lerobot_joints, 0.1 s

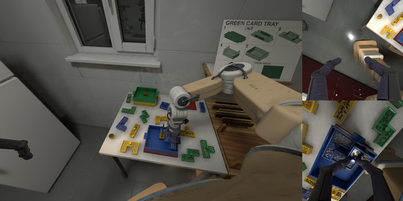R joints 83 40 -111 112 -68 -15 -16, 314 -272 892, -1 0 -100, -100 7 1, 9, tips 0 -13 145, 0 12 146. L joints 130 38 -107 116 -84 31 -104, 340 265 1166, 0 0 -100, 0 -100 0, 59, tips 0 38 146, 0 -38 146. Torso joints 604. Base. Head -26 43. Camera 91 -36 1479, 66 -32 -68, -44 -90 0
{"right_j1.pos": 82.8, "right_j2.pos": 40.5, "right_j3.pos": -110.9, "right_j4.pos": 112.1, "right_j5.pos": -67.7, "right_j6.pos": -14.5, "right_j7.pos": -16.4, "right_grip.pos": 7, "right_thumb_x.pos": 0.0, "right_thumb_y.pos": -12.9, "right_thumb_z.pos": 145.5, "right_index_x.pos": 0.0, "right_index_y.pos": 12.3, "right_index_z.pos": 146.3, "left_j1.pos": 129.5, "left_j2.pos": 37.7, "left_j3.pos": -107.2, "left_j4.pos": 116.3, "left_j5.pos": -83.7, "left_j6.pos": 30.7, "left_j7.pos": -104.5, "left_grip.pos": 47, "left_thumb_x.pos": 0.0, "left_thumb_y.pos": 38.5, "left_thumb_z.pos": 145.7, "left_index_x.pos": 0.0, "left_index_y.pos": -37.5, "left_index_z.pos": 146.4, "t1.pos": 604.1, "forward.pos": 0.0, "left.pos": 0.0, "turn_left.pos": 0.0, "pan.pos": -25.8, "tilt.pos": 43.0}

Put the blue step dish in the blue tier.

{"right_j1.pos": 82.5, "right_j2.pos": 41.0, "right_j3.pos": -111.0, "right_j4.pos": 112.7, "right_j5.pos": -67.5, "right_j6.pos": -15.0, "right_j7.pos": -16.3, "right_grip.pos": 0, "right_thumb_x.pos": 0.0, "right_thumb_y.pos": 1.8, "right_thumb_z.pos": 138.7, "right_index_x.pos": 0.0, "right_index_y.pos": -9.5, "right_index_z.pos": 136.1, "left_j1.pos": 129.5, "left_j2.pos": 37.7, "left_j3.pos": -107.2, "left_j4.pos": 116.3, "left_j5.pos": -83.7, "left_j6.pos": 30.7, "left_j7.pos": -104.4, "left_grip.pos": 47, "left_thumb_x.pos": 0.0, "left_thumb_y.pos": 38.7, "left_thumb_z.pos": 145.8, "left_index_x.pos": 0.0, "left_index_y.pos": -37.6, "left_index_z.pos": 146.5, "t1.pos": 604.1, "forward.pos": 0.0, "left.pos": 0.0, "turn_left.pos": 0.0, "pan.pos": -25.8, "tilt.pos": 43.0}
